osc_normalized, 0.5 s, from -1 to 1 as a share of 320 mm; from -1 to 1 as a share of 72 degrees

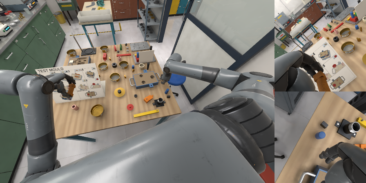R 522 -438 990, 68 -21 -70, -63 31 -71, 96, tips 17 -13 122, 29 106 123, 6 107 125, -13 40 67. L 501 212 1178, 0 0 -100, -97 26 -1, 68, tips 17 -2 124, 27 -86 125, 6 -86 124, -13 -42 57. Base. Head -22 58. Camera 114 -25 1591, 49 -19 -85, -37 -93 0

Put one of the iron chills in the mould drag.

[-0.200, 0.028, 0.014, 0.091, 0.286, 0.050, -1.00, 0.000, 0.000, 0.000, 0.000, 0.000, 0.000, 0.000, 0.000, 0.000, 0.000, 0.000, 0.000, 0.000, 0.000, 0.000, 0.000, 0.000, 0.000, -0.10, 0.000, 0.000, 0.000, 0.000, 0.000, 0.000, 0.000, 0.000, 0.000, 0.000, 0.000, 0.000, 0.000, 0.000, 0.000, 0.000, 0.000]
